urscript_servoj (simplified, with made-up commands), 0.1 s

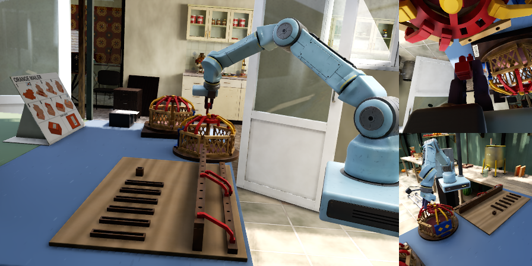R joints 31 52 17 67 -53 60 -132, 683 -313 193, 15 -34 -93, 91 42 0, 9. Torso joints 574. Base. Camera 188 1093 393, 35 -91 -21, -93 -37 7
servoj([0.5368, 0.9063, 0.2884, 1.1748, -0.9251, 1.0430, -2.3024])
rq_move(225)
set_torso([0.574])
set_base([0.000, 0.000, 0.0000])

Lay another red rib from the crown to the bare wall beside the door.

servoj([0.5367, 0.9322, 0.2829, 1.1868, -0.9284, 0.9988, -2.2758])
rq_move(255)
set_base([0.000, 0.000, 0.0003])
